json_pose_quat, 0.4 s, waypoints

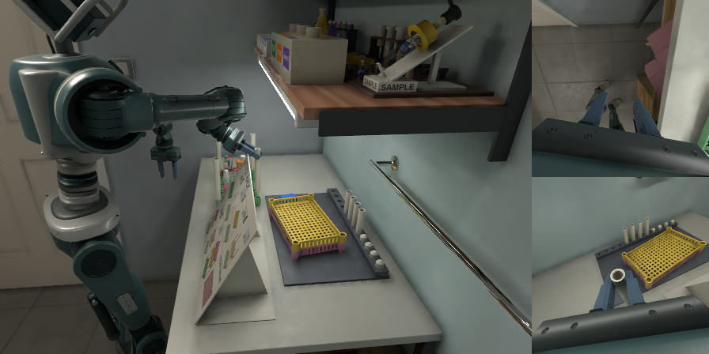R 548 -69 215, 61 -61 -50, -70 -71 0, 19. L 331 270 62, 0 0 -100, 70 -71 0, 46. Base. Camera -89 -990 670, 53 73 -44, 81 -59 0
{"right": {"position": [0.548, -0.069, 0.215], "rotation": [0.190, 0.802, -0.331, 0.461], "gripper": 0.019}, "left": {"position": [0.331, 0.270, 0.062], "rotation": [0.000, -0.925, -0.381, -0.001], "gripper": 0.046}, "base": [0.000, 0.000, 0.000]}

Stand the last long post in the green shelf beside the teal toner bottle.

{"right": {"position": [0.548, -0.069, 0.198], "gripper": 0.000}}
